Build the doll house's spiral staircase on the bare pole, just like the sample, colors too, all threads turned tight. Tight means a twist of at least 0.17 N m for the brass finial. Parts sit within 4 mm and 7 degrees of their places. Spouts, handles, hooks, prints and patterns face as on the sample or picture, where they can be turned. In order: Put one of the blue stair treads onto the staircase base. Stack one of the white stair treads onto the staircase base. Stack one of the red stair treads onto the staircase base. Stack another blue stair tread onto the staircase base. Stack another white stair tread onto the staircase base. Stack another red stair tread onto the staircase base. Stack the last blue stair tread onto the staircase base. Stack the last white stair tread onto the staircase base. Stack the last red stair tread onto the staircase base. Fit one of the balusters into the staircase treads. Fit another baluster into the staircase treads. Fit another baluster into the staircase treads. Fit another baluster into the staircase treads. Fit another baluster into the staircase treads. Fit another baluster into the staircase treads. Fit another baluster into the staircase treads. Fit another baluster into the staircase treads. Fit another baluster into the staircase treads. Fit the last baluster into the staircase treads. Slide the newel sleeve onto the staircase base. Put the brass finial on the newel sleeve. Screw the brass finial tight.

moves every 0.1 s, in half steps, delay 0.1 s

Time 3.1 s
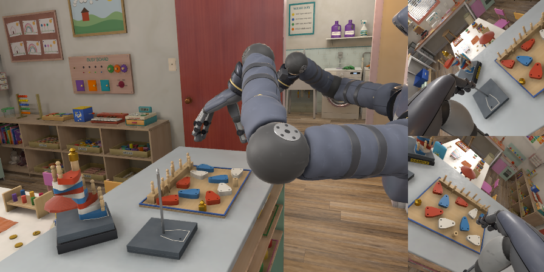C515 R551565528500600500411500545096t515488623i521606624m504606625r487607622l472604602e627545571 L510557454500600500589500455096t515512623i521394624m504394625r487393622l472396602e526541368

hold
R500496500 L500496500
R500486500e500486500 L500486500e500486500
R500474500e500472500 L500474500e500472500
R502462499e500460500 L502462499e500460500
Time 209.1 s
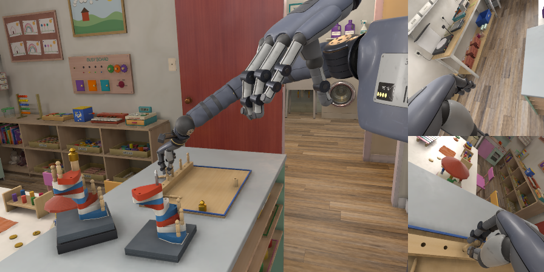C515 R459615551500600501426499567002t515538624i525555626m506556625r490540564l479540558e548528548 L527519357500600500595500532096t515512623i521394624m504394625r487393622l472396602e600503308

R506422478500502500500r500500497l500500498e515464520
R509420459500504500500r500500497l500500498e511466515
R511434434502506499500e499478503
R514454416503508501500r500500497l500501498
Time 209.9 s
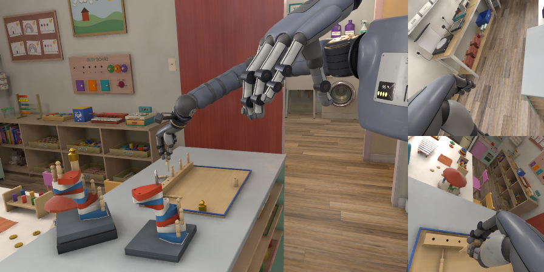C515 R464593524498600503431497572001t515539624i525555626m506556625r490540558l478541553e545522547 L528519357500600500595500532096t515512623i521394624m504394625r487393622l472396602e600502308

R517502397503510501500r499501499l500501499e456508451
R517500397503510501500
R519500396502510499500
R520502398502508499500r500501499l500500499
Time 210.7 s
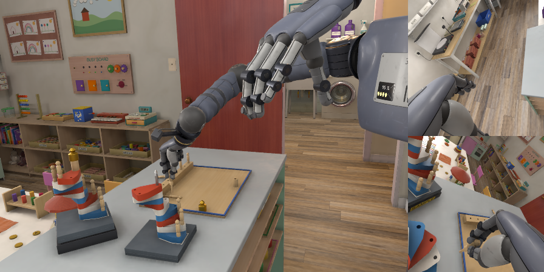C515 R471593482497600506442493581001t515539624i525555626m506556625r490542556l478542551e530527525 L528519357500600500595500532096t515512623i521394624m504394625r487393622l472396602e600503308

R511502443502504499500
R507500466500504500500
R505500485
hold
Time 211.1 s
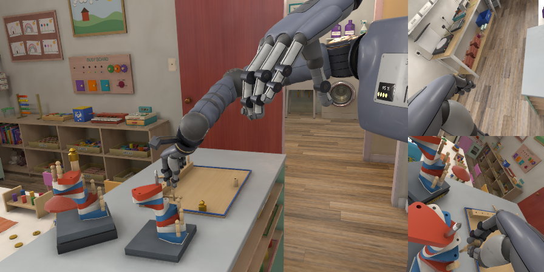C515 R473593469496600508445492583001t515539624i525555626m506556625r490542556l478542551e526529514 L528519357500600500595500532096t515512623i521394624m504394625r487393622l472396602e600503308

R500500500
hold
hold
R501506497501500502500
R503512497500500504500
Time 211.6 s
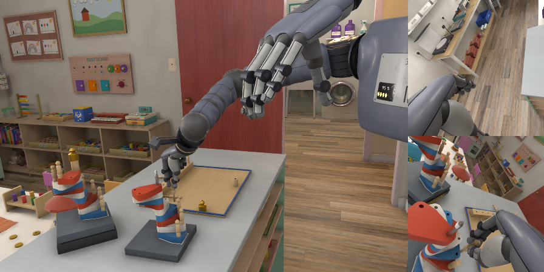C515 R473593468496600508445492583001t515539624i525555626m506556625r490542556l478542551e526530513 L528519357500600500595500532096t515512623i521394624m504394625r487393622l472396602e600503308

R503516497
R500516500
R501518502
R501518502
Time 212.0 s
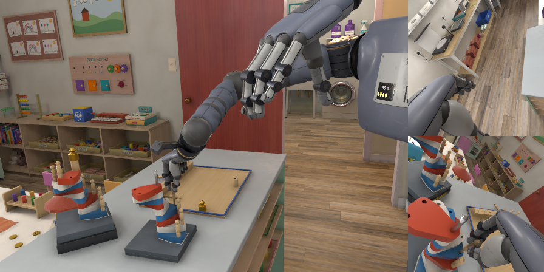C515 R474597468494600508446491583001t515539624i525555626m506556625r490542556l478542551e526531513 L528519357500600500595500532096t515512623i521394624m504394625r487393622l472396602e600503308

hold
R501510502
hold
hold
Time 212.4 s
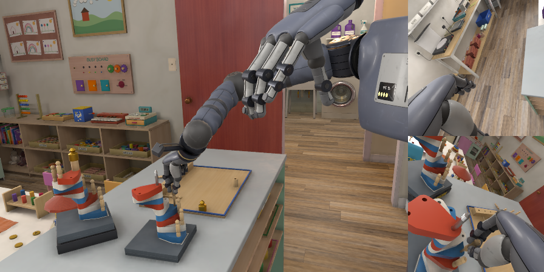C515 R474598468494600507446490583001t515539624i525555626m506556625r490542556l478542551e526532512 L528519357500600500595500532096t515512623i521394624m504394625r487393622l472396602e600503308

R500502500
R500498500
R498498501
R497500503
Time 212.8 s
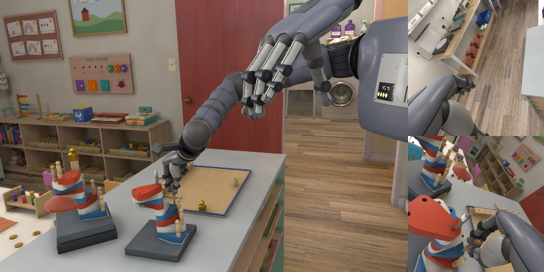C515 R474598468494600508446491583001t515539624i525555626m506556625r490542556l478542551e526532513 L528519357500600500595500532096t515512623i521394624m504394625r487393622l472396602e600503308

R495500504501500502500
R495500504
R495500504
R493500505503500501500
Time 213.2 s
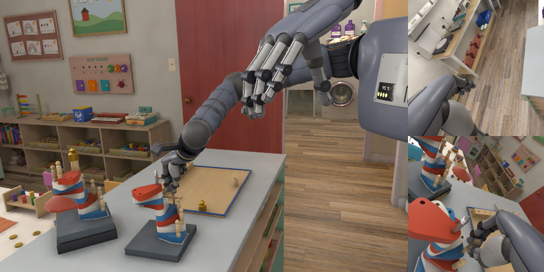C515 R473598469494600508446490583001t515539624i525555626m506556625r490542556l478542551e526532513 L528519357500600500595500532096t515512623i521394624m504394625r487393622l472396602e600503308

hold
hold
hold
hold
R499500503
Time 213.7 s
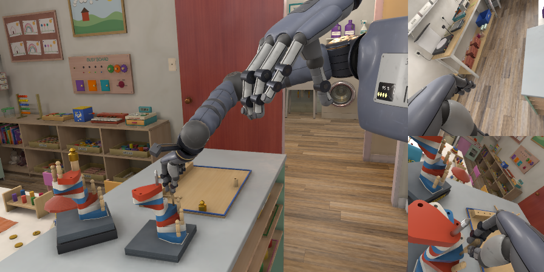C515 R472598469493599509446489583001t515539624i525555626m506556625r490542556l478542551e526532512 L528519357500600500595500532096t515512623i521394624m504394625r487393622l472396602e600503308

R497500503
R495500504
hold
R497500503
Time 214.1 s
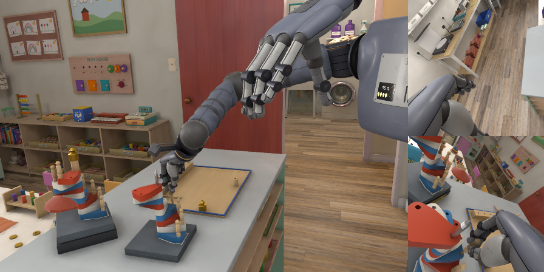C515 R471598470493599509446489583001t515539624i525555626m506556625r490542556l478542551e526532513 L528519357500600500595500532096t515512623i521394624m504394625r487393622l472396602e600503308

hold
hold
hold
hold
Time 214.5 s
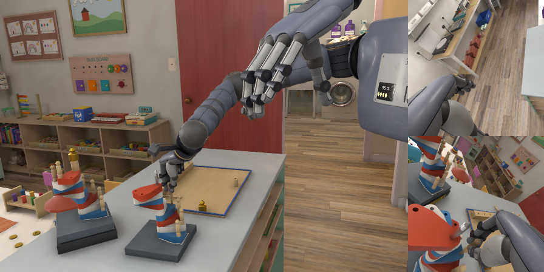C515 R471598470493599509446489583001t515539624i525555626m506556625r490542556l478542551e526532513 L528519357500600500595500532096t515512623i521394624m504394625r487393622l472396602e600503308

R500498500t501506498i499496499m500497499
R500496500497500499500t500499500i500499500m500499500
R498494501491500495500t500498500i500501500m500501500
R497490503487500490500t500498500i500503500m500503500e503486516
R497484503480500484500t500497500i500504500m500504500e502480521
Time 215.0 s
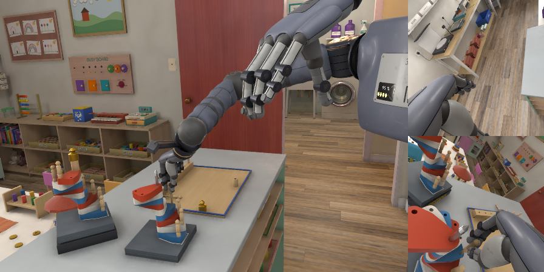C515 R471597470496600505445494584005t514537624i525556626m506557626r490542556l478542551e526531514 L528519357500600500595500532096t515512623i521394624m504394625r487393622l472396602e600503308

R497480503478500483500t500493500i500511500m500509500r500499502l500499501
R499486503485500489500t500489500i499513499m500512499r500497503l501497503
Ri499510499m500508500r500499506l500499504
Rt501494500i499504500l501499503
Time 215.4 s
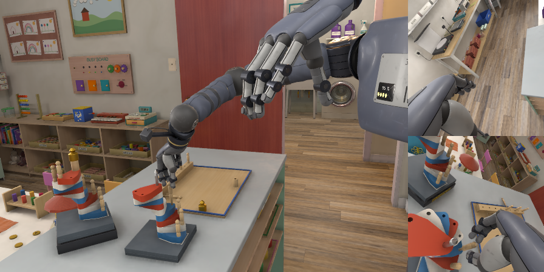C515 R471594470505600493446509583024t514528624i525567625m506568625r490540558l478540553e527528518 L528519357500600500595500532096t515512623i521394624m504394625r487393622l472396602e600503308

Rr500500504l500501504
R500498500r500500502l501499504
R499490503r500500502l501499504
R496482506r500500502
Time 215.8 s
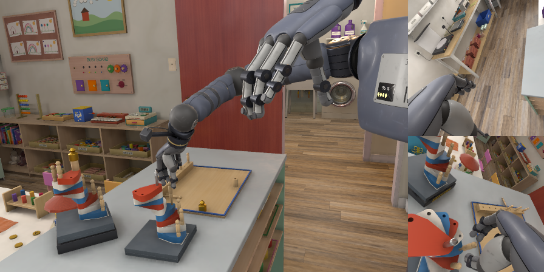C515 R471593470505600493445509583030t515525624i524569626m506569625r490540564l479539558e527528518 L528519357500600500595500532096t515512623i521394624m504394625r487393622l472396602e600503308

R490480517r500500502
R485486526r500500502
R485498526
R489506520
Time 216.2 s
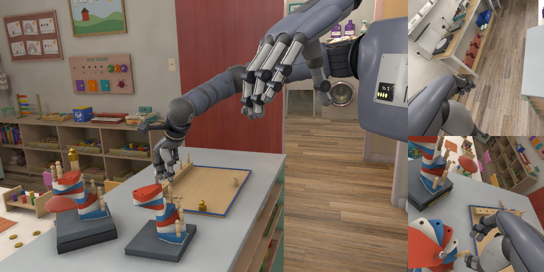C515 R468590475505600493445509583030t515525624i524569626m506569625r490540566l479539559e528527521 L528519357500600500595500532096t515512623i521394624m504394625r487393622l472396602e600503308

R495510509
R500512500
R503518497
R503528497
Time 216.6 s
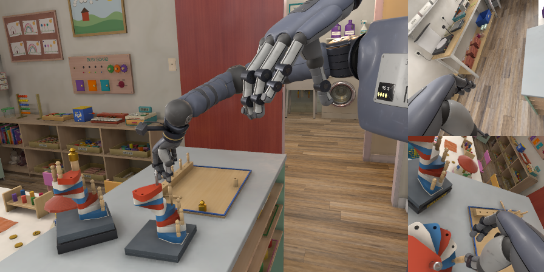C515 R467591476505600492445509583029t516525624i524569626m506569625r490540566l479539559e528527521 L528519357500600500595500532096t515512623i521394624m504394625r487393622l472396602e600503308

R502536499
R501540502t499500501
R500546506
R500550506
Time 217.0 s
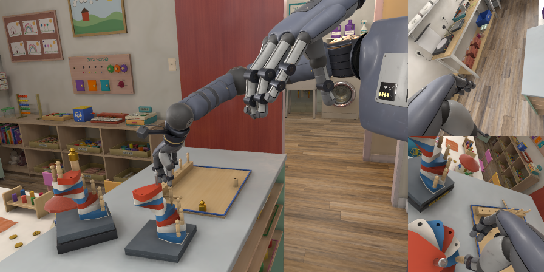C515 R467594475504600491445510583032t515522624i524569626m506569625r490540566l479539559e528529520 L529519357500600500595500532096t515512623i521394624m504394625r487393622l472396602e600503308

R502556506t500502500
R505560507t500502500
R505562507
R503558507t501502501
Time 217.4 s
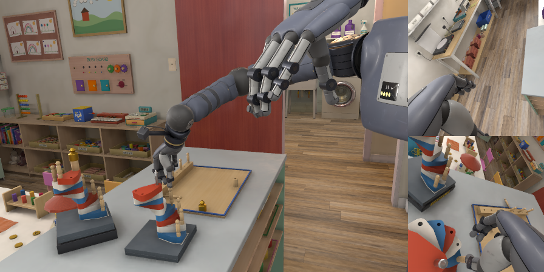C515 R467595475504599489445511583030t514524623i524569626m506569625r490540566l479539559e529530520 L530519356499600500595500532096t515512623i521394624m504394625r487393622l472396602e600503308

R501548508
R502536506
R503526503t501501502e496500491
R503520503
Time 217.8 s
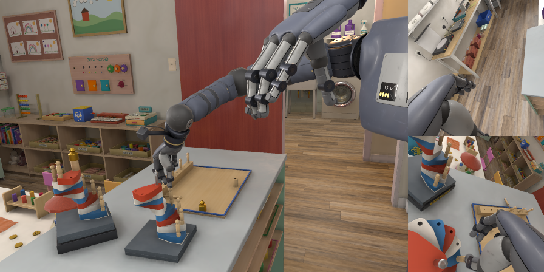C515 R467595475505599489446512583030t515524624i524569626m506569625r490540566l479539559e529530521 L529519357500600500595500532096t515512623i521394624m504394625r487393622l472396602e600503308

R503518503
hold
R503520501
Rt500501500
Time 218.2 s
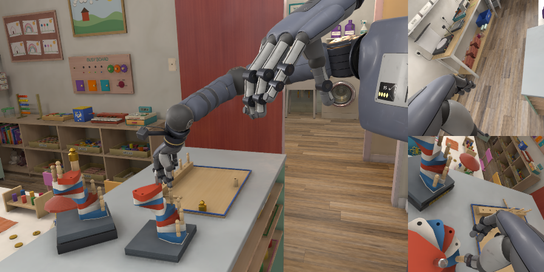C515 R468595475505599491446510583030t515525625i524569626m506569625r490540566l479539559e528529520 L528519357500600500595500532096t515512623i521394624m504394625r487393622l472396602e600503308

R501518502
R501508502
R502496499t500503500i500498500
R502492495504500500500t499503499i500497500m500497500
R507492491506500504500
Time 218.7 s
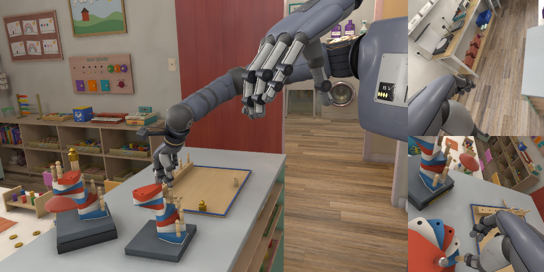C515 R468595475505600492446510583029t516526625i524569626m506569625r490540566l479539559e528528520 L528519357500600500595500532096t515512623i521394624m504394625r487393622l472396602e600503308

R513494484509500505500
R517494478511500506500
R513494479509500507500t500499500
R508496488506500504500
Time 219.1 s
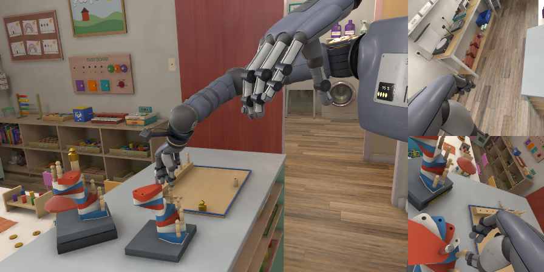C515 R470593472502600498445503584023t515528624i524566626m506566625r490540566l479539559e527529517 L528519357500600500595500532096t515512623i521394624m504394625r487393622l472396602e600503308

R505500496
hold
hold
hold
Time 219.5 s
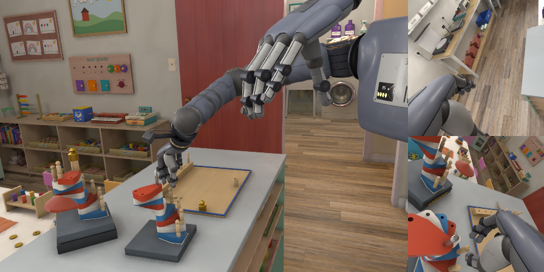C515 R471593470501600500445500584024t515527624i524566626m506566625r490540566l479539559e527529516 L528519357500600500595500532096t515512623i521394624m504394625r487393622l472396602e600503308

R498514496
R498526496t500504500i500494500m500496500
R499526498t500505500m500495500
R500518500501500502500i500493500m500495500
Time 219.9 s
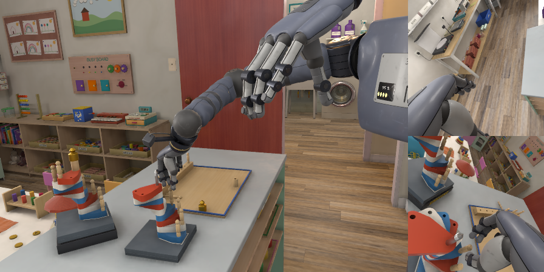C515 R471595470501600500445500584023t515528624i524565626m506566626r490540566l479539559e526530515 L528519357500600500595500532096t515512623i521394624m504394625r487393622l472396602e600503308

Rt500504500i500493500m500495500
Rt500504500i500493500m500495500
Rt500504500i500493499m500495500
Rt500504500i500494499m500494500
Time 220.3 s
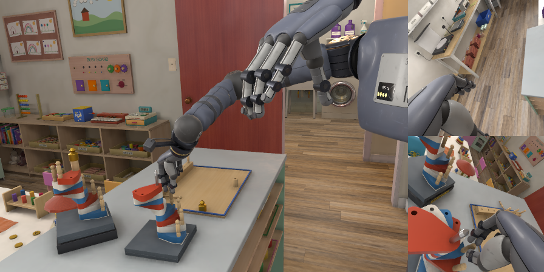C515 R471598470500600501445499584009t515533624i524556626m506559626r490540566l479539559e527531515 L528519357500600500595500532096t515512623i521394624m504394625r487393622l472396602e600503308

Rt500499500i499498500m500494500
Rt500501500i499498500m500497500
R502500499t501507498i499497499m500498498r500500499
R504500498t501513496i499495497m500498497r500500497l500500498
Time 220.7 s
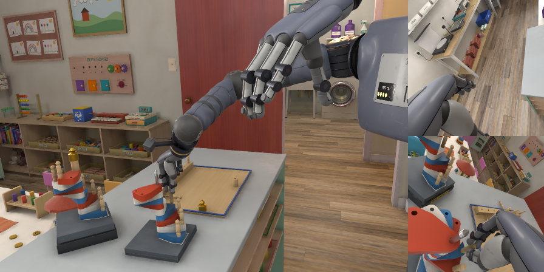C515 R471598470500600501445499584005t515533625i524553626m506554626r490540566l479539559e527531515 L528519357500600500595500532096t515512623i521394624m504394625r487393622l472396602e600503308

R504502498i499495498l501500497
R503500501t501511497i498494498m500495498r500500497
R503500501r500500497l501501497
Rr500500497
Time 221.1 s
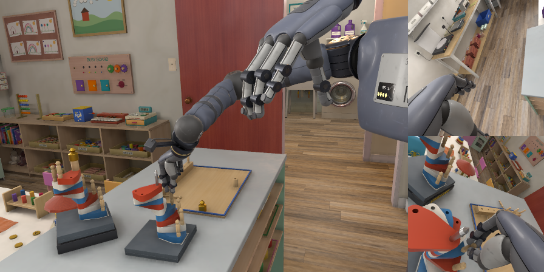C515 R471598470500600501445499584002t515536624i524553626m506555625r490540563l479539557e527531515 L528519357500600500595500532096t515512623i521394624m504394625r487393622l472396602e600503308

hold
Rt501508498i499495498m500496498r500500498l500500499
R500498500497500499500t500503499i500498499m500499499r500500501
R500496500497500497500t500499500i500501500m500501500l500500501
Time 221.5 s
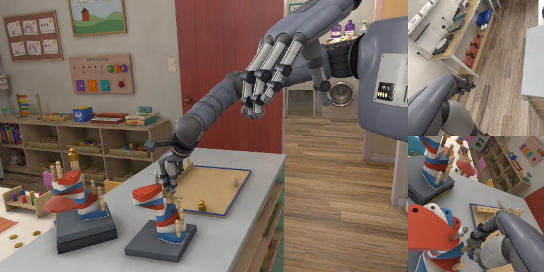C515 R471598470500600501445499584003t515536624i524552626m506555626r490540560l479540554e527531515 L528519357500600500595500532096t515512623i521394624m504394625r487393622l472396602e600503308

R500496500494500496500t500498500i500502500m500502500
R498494501494500496500t500497500i500503500m500503500
Rt500496500i500504500m500504500
R500496500497500499500t500489500i500517500m500513500r500500502l500500502
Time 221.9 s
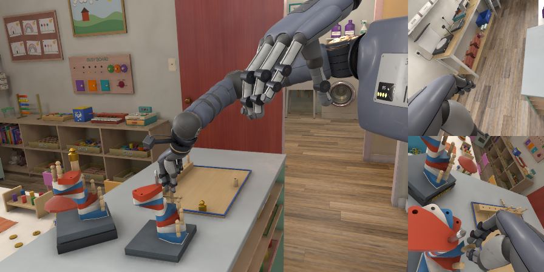C515 R471597470503600497445504584008t515533625i524555626m506557626r490540562l479540555e527531516 L528519357500600500595500532096t515512623i521394624m504394625r487393622l472396602e600503308

Rt500491500i499515500
Rt500495500i499510500r500500502
Rt500499500r500500502l500500502
hold
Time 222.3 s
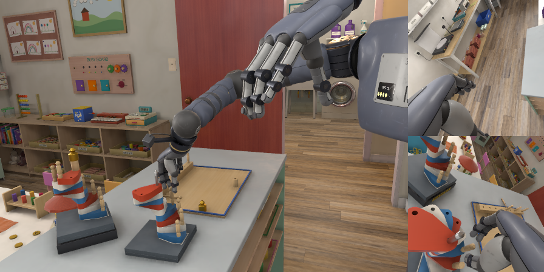C515 R471597469503600496445505584030t515524625i523570626m506570626r490540565l479539558e527531517 L528519357500600500595500532096t515512623i521394624m504394625r487393622l472396602e600503308

Rr500500502
R499492503499500498500l500500501
R497484508497500497500
R490484517495500498500e502484514
R484488524495500498500
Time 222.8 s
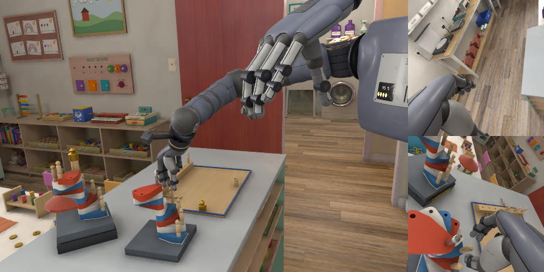C515 R471595470504600494445507583030t515524625i523570626m506570626r490540566l479539559e527530517 L528519357500600500595500532096t515512623i521394624m504394625r487393622l472396602e600503308

R485496521
R491504515
R497510508
R497512503
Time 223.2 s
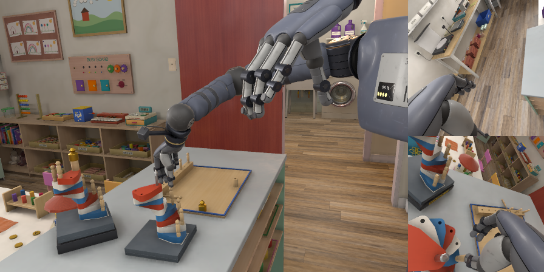C515 R468594474505600492445509583030t515524625i523570626m506570626r490540566l479539559e528528520 L528519357500600500595500532096t515512623i521394624m504394625r487393622l472396602e600503308

R499516503
R502524504
R502534506t501500500
R500542506
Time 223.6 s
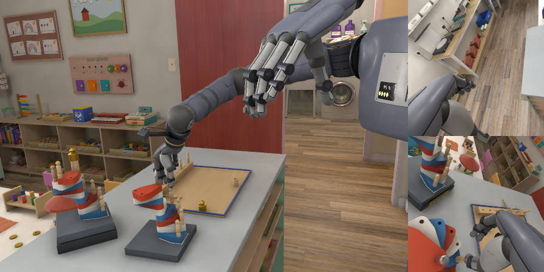C515 R468595474504600491445509583031t515524624i523570626m506570626r490540566l479539559e528529520 L528519357500600500595500532096t515512623i521394624m504394625r487393622l472396602e600502308

R500550506
R500550506i500500499
Rt501502500
hold
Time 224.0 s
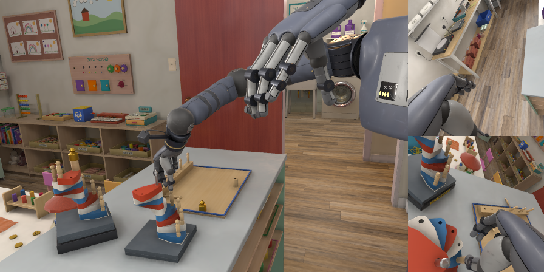C515 R468598475504599490445511583032t514522624i523569625m506570626r490540566l479539559e529530520 L529519357500600500595500532096t515512623i521394624m504394625r487393622l472396602e600503308

R502530504t501503501
R502518504
R503508501
R502502499
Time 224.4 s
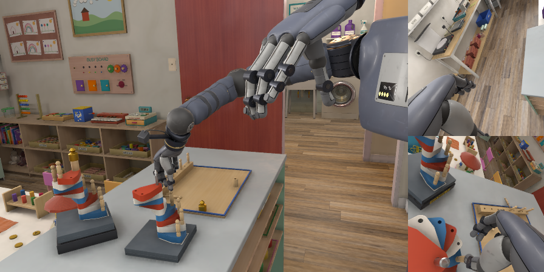C515 R468597475505599491445511583031t515524625i523570625m506570626r490540566l479539559e529530520 L528519357500600500595500532096t515512623i521394624m504394625r487393622l472396602e600503308

R502502499
Rt500502500
hold
hold
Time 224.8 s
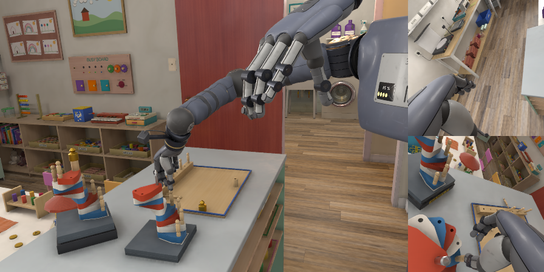C515 R468597475505600492445509583030t516525625i523570625m506570626r490540566l479539559e528530520 L528519357500600500595500532096t515512623i521394624m504394625r487393622l472396602e600503308

R500498500
R501492502t500501499
R498482512t499501499
R499474529502502499500t499499500
R498474557503506501500e514478538
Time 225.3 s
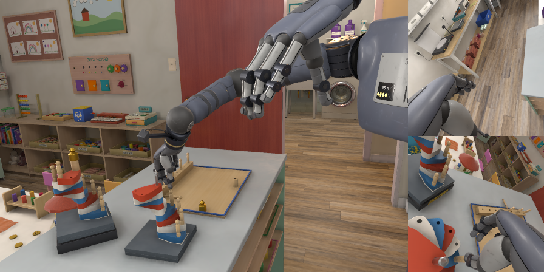C515 R468595476505600493445509583029t516526624i523570625m506570626r490540566l479539559e529529521 L527519357500600500595500532096t515512623i521394624m504394625r487393622l472396602e600503308

R496480582503508501500t500503500i500497500m500495499e521478550
R494490603503508501500i500496501m500494500e529484557
R493496612503508501500t500504500e533488558
R494500613503510503500t500502500i500500499m500499500e537488556
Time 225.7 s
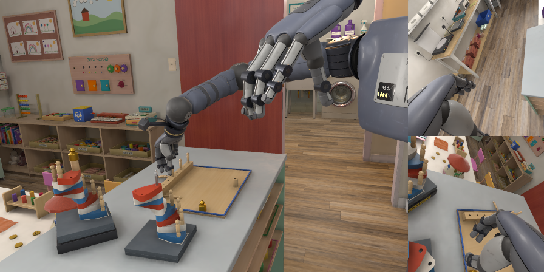C515 R467591492504600494450507586024t515527624i523567625m506566625r490540566l479539559e533525530 L528519357500600500595500532096t515512623i521394624m504394625r487393622l472396602e600503308

R494500613503510503500t500507499i500497499m500498499r500500499l500500499
R493500612503510503500t500501500i500498500m500500499r499500500l501500500
R493500612503510501500t500499500m500500501
R495506611504510500500m500501500r500500501l500500501
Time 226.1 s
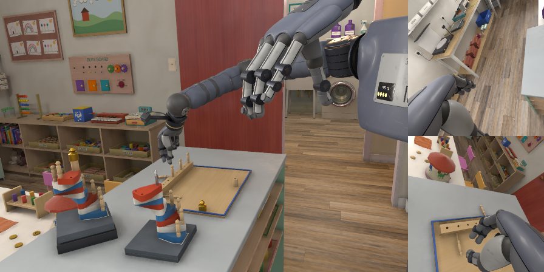C515 R465591516502600496456504590017t515532624i524565625m506563625r490540566l479539559e540523541 L528519357500600500595500532096t515512623i521394624m504394625r487393622l472396602e600503308

R495514611505510502500
R494530604503510503500
R495546600503510501500e509506507
R495558591503508501500e499512498
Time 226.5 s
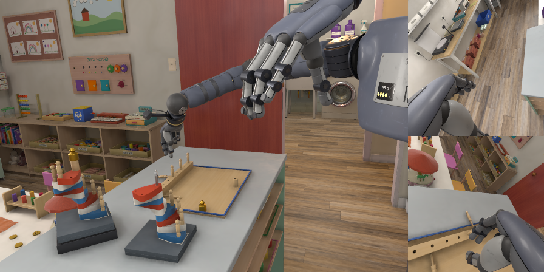C515 R464596543501600498464502593020t515529624i523564626m506564625r490540566l478539560e546524547 L528519357500600500595500532096t515512623i521394624m504394625r487393622l472396602e600502308

R493562581503508503500
R495550561
R499532539503504501500
R501516519
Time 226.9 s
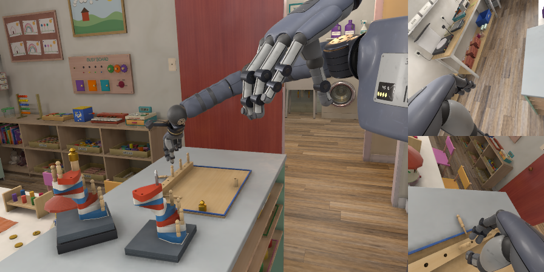C515 R463606557500600500468500595020t515529624i523564626m506564625r490540566l478539560e545527546 L527519357500600500595500532096t515512623i521394624m504394625r487393622l472396602e600503308

hold
hold
hold
R497512499
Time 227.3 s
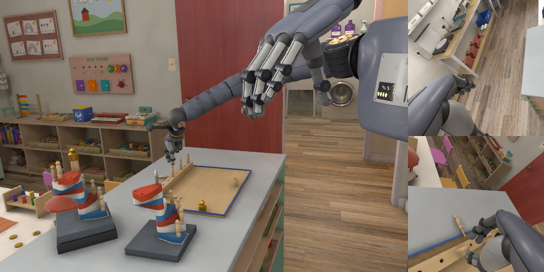C515 R463608560500600501469499595020t515529624i523564626m506564625r490540566l478539560e545528545 L528519357500600500595500532096t515512623i521394624m504394625r487393622l472396602e600503308

R496526500
R497534499
R500532500t500504500i500495500m500497501
R500526500t500505500i500494500m500496501
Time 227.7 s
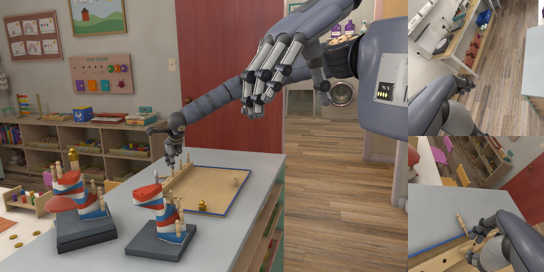C515 R462614560500600501469499595020t515529624i523564626m506564625r490540566l478539560e543531542 L528519357500600500595500532096t515512623i521394624m504394625r487393622l472396602e600503308

R503518501t500505500i500494500m500495500
R500508500t500504500i500494500m500494500
Rt500504500i500494500m500494500
Rt500504500i500494500m500495500
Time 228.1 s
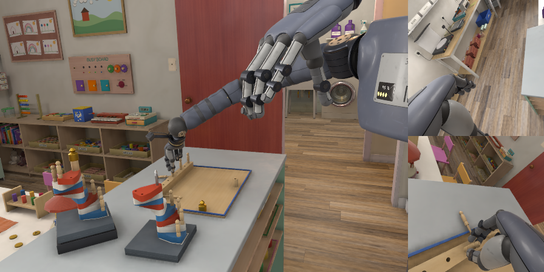C515 R462617560500600501469499595009t515535624i524557626m506559625r490540566l478539560e543533541 L528519357500600500595500532096t515512623i521394624m504394625r487393622l472396602e600503308

Rt500501499i500498499m500499499
R502498499t500506498i499497498m500498498r500500499l501500499
R502488499t501511496i499496498m499496497r500500497l501500497
R500474500t501511496i499496498
